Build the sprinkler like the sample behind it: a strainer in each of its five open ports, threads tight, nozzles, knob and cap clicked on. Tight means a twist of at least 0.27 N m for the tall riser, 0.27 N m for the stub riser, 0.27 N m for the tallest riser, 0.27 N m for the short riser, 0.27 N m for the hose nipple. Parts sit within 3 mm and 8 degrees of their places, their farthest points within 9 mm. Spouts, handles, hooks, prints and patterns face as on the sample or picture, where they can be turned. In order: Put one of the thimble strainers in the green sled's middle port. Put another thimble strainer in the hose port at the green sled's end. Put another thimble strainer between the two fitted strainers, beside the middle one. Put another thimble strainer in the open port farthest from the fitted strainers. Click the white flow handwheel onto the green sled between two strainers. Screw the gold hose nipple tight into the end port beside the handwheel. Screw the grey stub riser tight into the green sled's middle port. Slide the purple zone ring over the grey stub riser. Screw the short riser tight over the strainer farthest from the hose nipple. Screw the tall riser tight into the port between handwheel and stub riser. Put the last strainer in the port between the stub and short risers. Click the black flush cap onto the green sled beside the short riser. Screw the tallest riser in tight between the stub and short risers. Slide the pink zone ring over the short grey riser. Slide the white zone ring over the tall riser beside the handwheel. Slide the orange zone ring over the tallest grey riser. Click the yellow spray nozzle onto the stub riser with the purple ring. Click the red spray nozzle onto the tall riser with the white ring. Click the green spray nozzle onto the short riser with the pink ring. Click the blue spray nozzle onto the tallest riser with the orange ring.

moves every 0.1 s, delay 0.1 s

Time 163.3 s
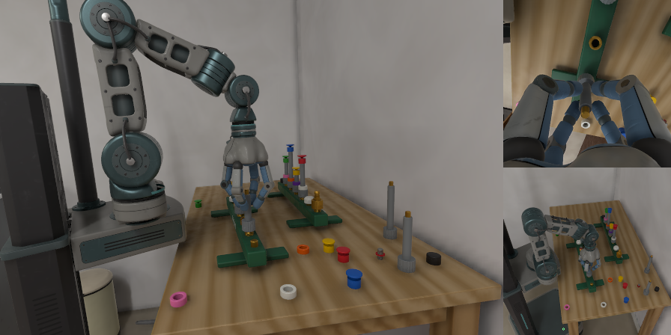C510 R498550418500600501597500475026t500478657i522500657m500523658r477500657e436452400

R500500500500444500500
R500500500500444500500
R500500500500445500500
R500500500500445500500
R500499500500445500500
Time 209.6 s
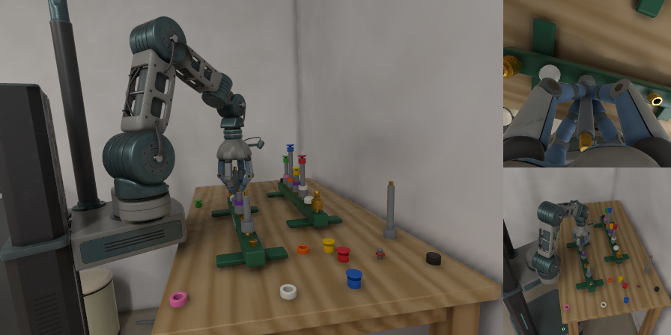C510 R486554474499600500466500406010t500484656i514500657m500513656r485500657e452455420

Rt500519489i472499481m500473482r530499480
Rt500507497i490500495m500490495r511500495
Rt500499500i501500500m500501500r499500500
Rt500497500i503500500m500503500r497500500
R500500500t500495500i504500500m500504500r495500500
Rm500503499
Rt500499500
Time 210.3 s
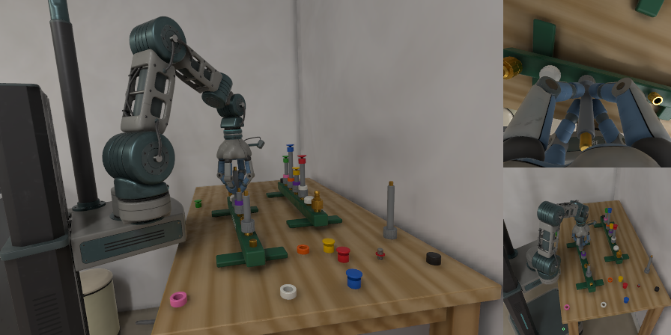C510 R486554474500600500465500406017t500481657i517500657m500517657r481500658e452455420

Rt500499500i504500500m500503500r498500500
Rm500503501
Rm500503501
Rt500499501r499500500
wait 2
R500486500t500498500i502500500m500503501r498500500
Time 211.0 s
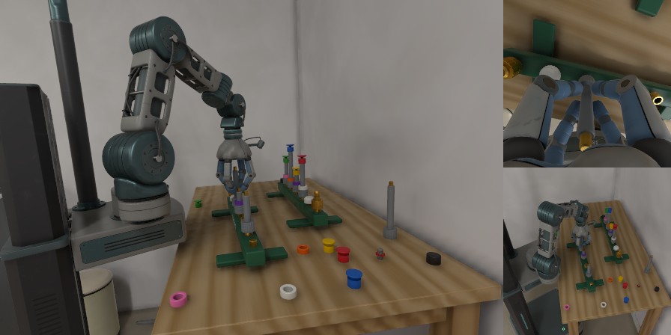C510 R486554474500600500465500406025t500478658i522500657m500522657r478500658e452455420

R500471500
R501458500m500502500
R504451498
R514455490499498500500
R526464481499497500500
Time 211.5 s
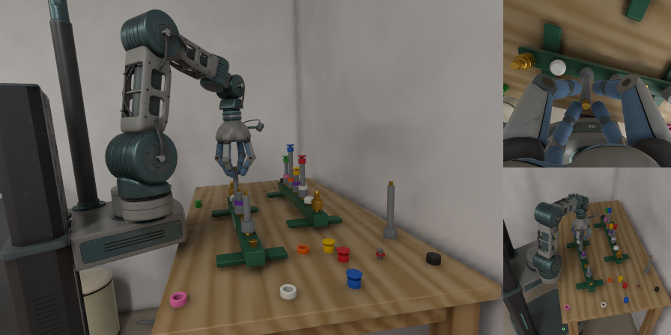C510 R488535473500600501465501406029t500476658i524500657m500524657r476500658e449453413

R536478474499496500500
R543492469499494500500
R545502467500494500500
R545508467500495500500
R545512468499495500500
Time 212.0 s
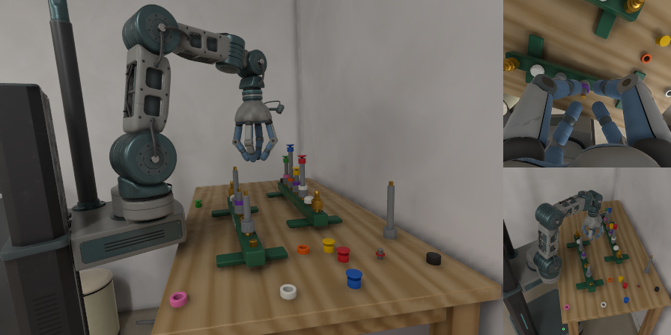C510 R506527458500600501473500404029t500476658i524500657m500524657r476500658e452453411

R544515469499494499500
R544518469500494499500e523511501
R543519468500495499500
R542521468500495499500
R543523470500495499500
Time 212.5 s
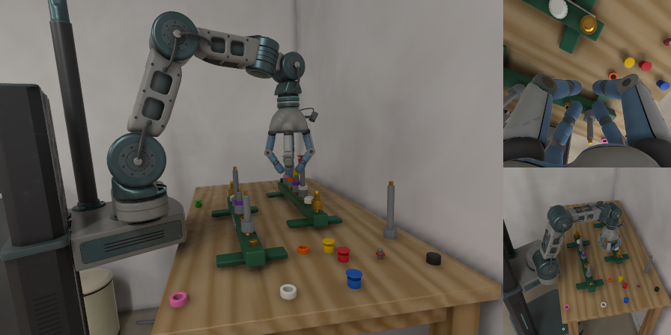C510 R529535440499600500483500401029t500476658i524500657m500524657r476500658e464458412

R542524470499495499500
R541524470499495499500
R541525472500495499500e533522495
R541527472500495499500
R540529471500495499500
